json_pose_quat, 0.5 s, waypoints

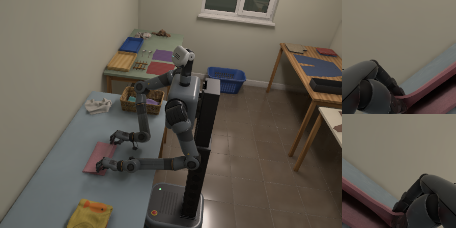R 479 57 840, 65 -2 -76, 76 -1 65, 0, tips 15 37 124, 24 50 125, 6 50 125, -13 48 121. L 475 295 839, 64 0 -77, -77 -1 -64, 0, tips 16 -40 125, 24 -53 126, 6 -53 125, -13 -48 121. Base. Camera -18 1423 2098, 7 -82 -57, -98 -15 9
{"right": {"position": [0.479, 0.057, 0.840], "rotation": [0.250, 0.667, 0.659, 0.239], "gripper": 0.000, "thumb": [0.015, 0.037, 0.124], "index": [0.024, 0.050, 0.125], "middle": [0.006, 0.050, 0.125], "ring": [-0.013, 0.048, 0.121]}, "left": {"position": [0.475, 0.295, 0.839], "rotation": [0.240, -0.667, 0.662, -0.243], "gripper": 0.000, "thumb": [0.016, -0.040, 0.125], "index": [0.024, -0.053, 0.126], "middle": [0.006, -0.053, 0.125], "ring": [-0.013, -0.048, 0.121]}, "base": [0.000, 0.000, 0.000]}

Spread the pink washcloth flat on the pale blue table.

{"right": {"position": [0.480, 0.056, 0.841], "rotation": [0.250, 0.668, 0.660, 0.238], "gripper": 0.030, "thumb": [0.017, 0.023, 0.123], "index": [0.026, 0.071, 0.124], "middle": [0.006, 0.070, 0.124], "ring": [-0.014, 0.069, 0.121]}, "left": {"position": [0.475, 0.296, 0.839], "rotation": [0.239, -0.667, 0.662, -0.243], "gripper": 0.031, "thumb": [0.017, -0.023, 0.123], "index": [0.025, -0.070, 0.125], "middle": [0.006, -0.070, 0.124], "ring": [-0.014, -0.068, 0.121]}}
